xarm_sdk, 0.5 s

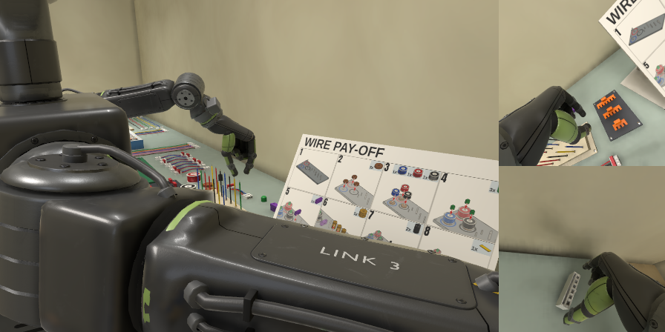R 648 -474 59, 1 0 -100, 83 -55 1, 65, tips 15 -9 124, 15 99 126, 6 43 74, -10 40 66, -22 39 60. L 421 386 171, 2 1 -100, -100 -1 -2, 6, tips 15 -32 124, 16 -61 125, 6 -44 74, -10 -40 66, -22 -39 60. Base. Camera 44 -516 424, 39 89 -24, 91 -42 -5
right.set_servo_cartesian([647.6, -473.6, 59.3, 179.7, -0.4, 56.4])
right.set_gripper_position(577)
right.move_thumb(15.1, -8.9, 123.8)
right.move_index(15.4, 99.1, 125.8)
right.move_middle(6.0, 43.3, 74.5)
right.move_ring(-9.7, 40.0, 66.0)
right.move_little(-21.5, 39.2, 59.7)
left.set_servo_cartesian([420.8, 385.6, 170.6, -178.8, 0.3, -89.2])
left.set_gripper_position(52)
left.move_thumb(14.9, -31.6, 124.2)
left.move_index(15.6, -61.4, 125.1)
left.move_middle(6.3, -43.6, 74.5)
left.move_ring(-9.8, -40.1, 66.2)
left.move_little(-21.7, -39.2, 59.6)
base.move(0.0, 0.0, 0.0)

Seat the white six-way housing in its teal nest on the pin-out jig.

right.set_servo_cartesian([648.6, -472.1, 56.7, 179.5, -0.4, 56.4])
right.move_thumb(15.1, -9.0, 123.8)
right.move_index(15.4, 102.2, 124.8)
right.move_middle(6.0, 43.4, 74.7)
right.move_ring(-9.8, 40.0, 66.6)
right.move_little(-20.5, 39.2, 59.7)
left.set_servo_cartesian([421.2, 386.6, 170.5, -178.9, 0.3, -89.3])
left.set_gripper_position(54)
left.move_thumb(15.1, -31.4, 124.7)
left.move_index(15.3, -61.6, 125.3)
left.move_middle(6.3, -43.5, 74.5)
left.move_ring(-9.9, -40.2, 66.6)
left.move_little(-21.2, -39.5, 58.8)
base.move(-0.1, 0.2, 0.0)
